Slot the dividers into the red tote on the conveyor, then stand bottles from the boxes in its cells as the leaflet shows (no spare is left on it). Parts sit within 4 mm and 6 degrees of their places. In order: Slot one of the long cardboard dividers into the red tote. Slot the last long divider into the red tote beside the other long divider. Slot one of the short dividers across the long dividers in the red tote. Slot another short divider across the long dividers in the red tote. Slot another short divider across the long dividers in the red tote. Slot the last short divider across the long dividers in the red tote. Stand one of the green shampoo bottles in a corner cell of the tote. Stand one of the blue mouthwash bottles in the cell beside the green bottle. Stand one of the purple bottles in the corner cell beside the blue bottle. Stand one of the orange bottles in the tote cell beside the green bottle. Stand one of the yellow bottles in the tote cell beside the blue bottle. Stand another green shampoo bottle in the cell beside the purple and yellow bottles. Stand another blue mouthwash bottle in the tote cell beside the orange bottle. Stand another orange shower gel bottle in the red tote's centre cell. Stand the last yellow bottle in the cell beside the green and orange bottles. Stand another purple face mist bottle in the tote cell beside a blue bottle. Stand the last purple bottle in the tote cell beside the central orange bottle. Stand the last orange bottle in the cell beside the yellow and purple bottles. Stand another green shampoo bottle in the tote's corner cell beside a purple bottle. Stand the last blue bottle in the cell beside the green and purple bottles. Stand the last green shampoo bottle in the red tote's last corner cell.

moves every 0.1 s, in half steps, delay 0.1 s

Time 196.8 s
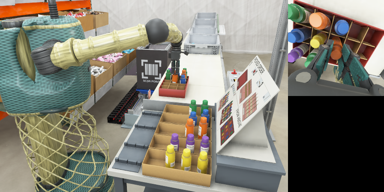C524 R552627625500600500474500403024e514542514

hold
hold
hold
R500500500
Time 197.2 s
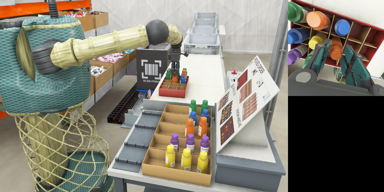C524 R552628626500600500474500403036e515543515

hold
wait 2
R499482501
R499466501
R499452499e494476494
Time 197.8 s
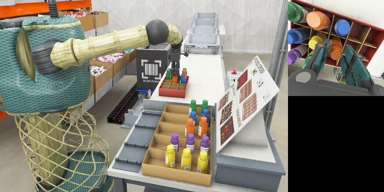C524 R552627626500600500474500403036e515542515

R499446490500500500506e494476486
R496452467e493474465
R491464443e491474441
R487474419e490478419
